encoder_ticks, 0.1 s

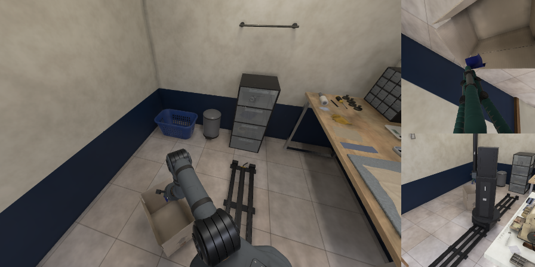R joints -52 27 85 100 144 47 -105, 542 390 520, 37 46 -81, -51 -62 -59, 3. Torso joints 627. Base. Camera 25 167 1471, 77 -2 -64, -2 -100 0
1457,2354,3017,3182,3682,2588,854,3,627,0,0,2048

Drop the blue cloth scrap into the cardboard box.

1462,2327,3131,3047,3711,2563,876,0,627,0,0,2048
